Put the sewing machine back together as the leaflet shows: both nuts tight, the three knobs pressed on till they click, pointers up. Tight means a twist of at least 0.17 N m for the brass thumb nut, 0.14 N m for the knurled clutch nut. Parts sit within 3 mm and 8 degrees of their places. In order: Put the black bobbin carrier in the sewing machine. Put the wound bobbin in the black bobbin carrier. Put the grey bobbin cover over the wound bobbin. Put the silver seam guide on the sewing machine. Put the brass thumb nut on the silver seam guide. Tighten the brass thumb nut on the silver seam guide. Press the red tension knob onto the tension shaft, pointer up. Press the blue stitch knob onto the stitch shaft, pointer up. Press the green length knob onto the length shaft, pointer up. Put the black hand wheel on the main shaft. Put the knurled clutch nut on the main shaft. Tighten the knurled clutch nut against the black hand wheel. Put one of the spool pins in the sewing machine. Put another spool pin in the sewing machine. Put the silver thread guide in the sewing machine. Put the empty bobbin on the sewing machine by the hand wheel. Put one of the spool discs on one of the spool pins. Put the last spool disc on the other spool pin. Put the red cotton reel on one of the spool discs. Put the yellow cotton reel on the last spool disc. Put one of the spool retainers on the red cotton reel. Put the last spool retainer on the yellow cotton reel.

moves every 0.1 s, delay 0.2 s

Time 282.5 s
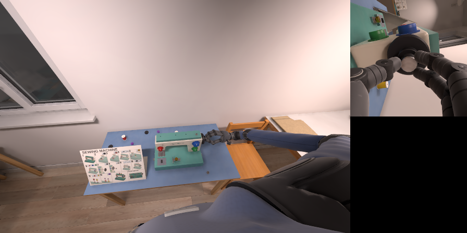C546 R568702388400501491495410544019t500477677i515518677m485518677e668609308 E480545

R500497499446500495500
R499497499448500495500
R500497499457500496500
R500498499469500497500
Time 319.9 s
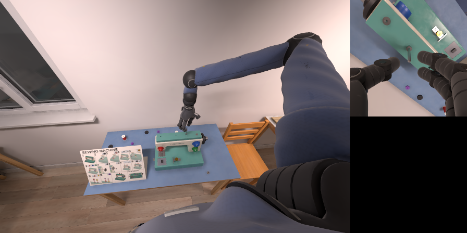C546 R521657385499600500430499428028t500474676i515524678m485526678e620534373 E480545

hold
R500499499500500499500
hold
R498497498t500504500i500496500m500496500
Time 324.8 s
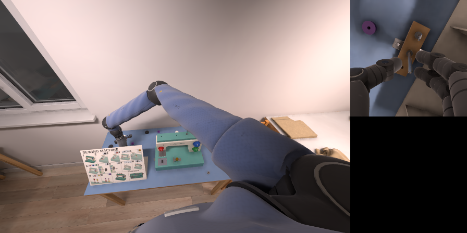C546 R396735380501600500544500410021t500478676i515521678m485521678e482584369 E480545

R501504499
R500500499
hold
hold
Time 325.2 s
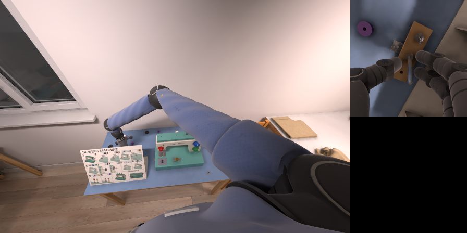C546 R396737380500600500544500410021t500478676i515521678m485521678e483588368 E480545

R499499498
R499500498
hold
hold
hold
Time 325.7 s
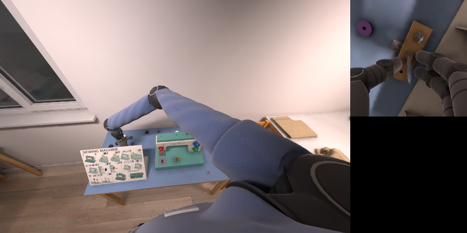C546 R395737380500600500544500410021t500478676i515521678m485521678e483588368 E480545

Rt500504501i500494499
hold
Rt500505500
Rt500506499i500494499
Rt500507499i500494499
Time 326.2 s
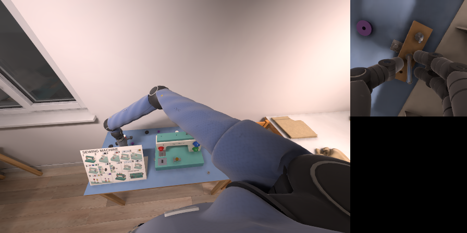C546 R395737380500600500544500410014t500481677i515516678m485521678e483588368 E480545

Rt500506499i500494499
Rt500505499i500494498
hold
Rt500504499i500494498
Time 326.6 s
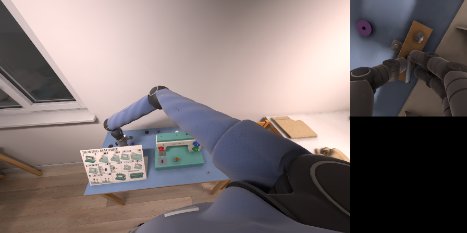C546 R395737380500600500544500410005t500488676i515510677m485521678e483588368 E480545

Rt500505499i500494498
Rt500505499
Rt500505499i500493497
hold
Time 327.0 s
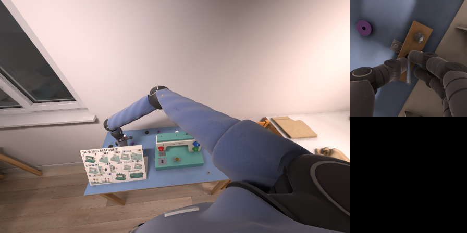C546 R395737380500600500544500410003t500490676i515509676m485521678e483588368 E480545

R500498499t500504498
R500497499
R500496499
R500494499
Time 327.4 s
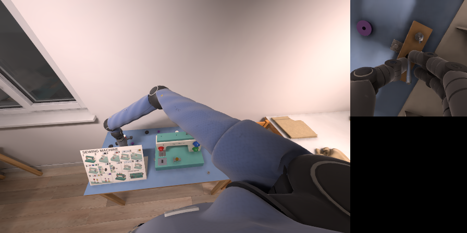C546 R395737380500600500544500410002t500490676i515509676m485521678e483588369 E480545

R500491499
R500489499
R500488499
R500487498
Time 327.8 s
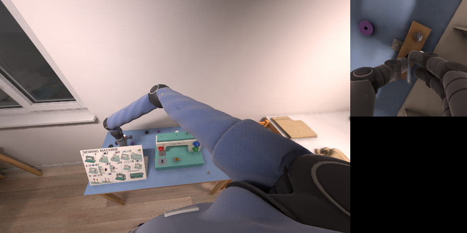C546 R396734380500600500544500410002t500490676i515509676m485521678e484586370 E480545

R500486498
R500487499
R500489499
R500491499
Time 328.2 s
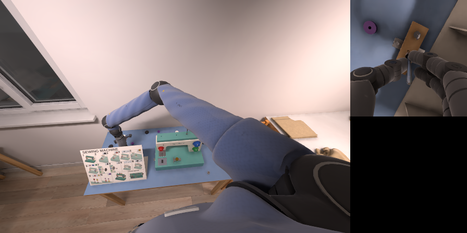C546 R395729380500600501544500410002t500490676i515509676m485521678e485582371 E480545

hold
hold
R499499499
hold
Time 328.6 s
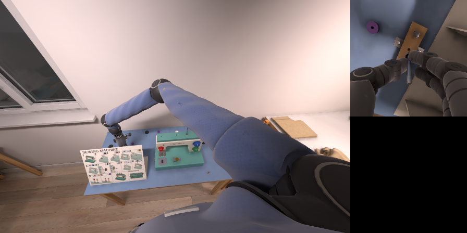C546 R396727380500600500544500410002t500490676i515509676m485521678e486581372 E480545

hold
hold
R503488500
R507476501
R514463503
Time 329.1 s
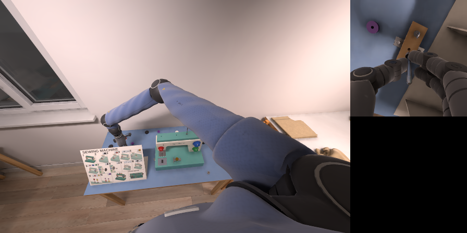C546 R395726379500600500544500410002t500490676i515509676m485521678e486579372 E480545

R521455505
R529448508e530460519
R534444509e536457519
R537442509499500499500
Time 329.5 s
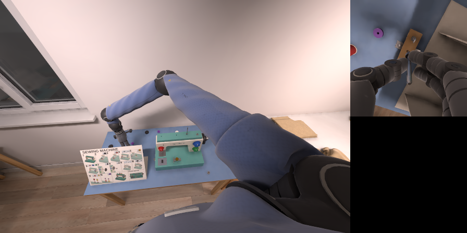C546 R403710382500600501544501410002t500490676i515509676m485521678e498565380 E480545

R539444508
R540445508
R542447507499500498500
R545449506e544463507
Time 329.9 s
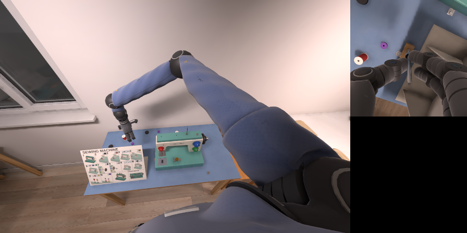C546 R418686386500600501544501410002t500490676i515509676m485521678e517548387 E480545

R547452504e548464505
R552456501e551469503
R556460499499500498500e553473501
R559467496e555477499
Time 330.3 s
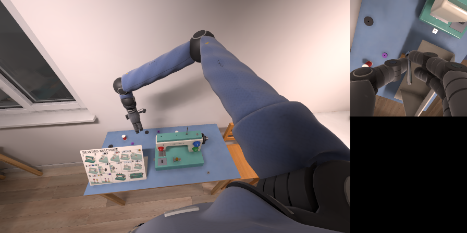C546 R438665388500600501544501410002t500490676i515509676m485521678e539531390 E480545

R561474493499500498500
R562484491499500497500
R561495490
R561506488e555504494
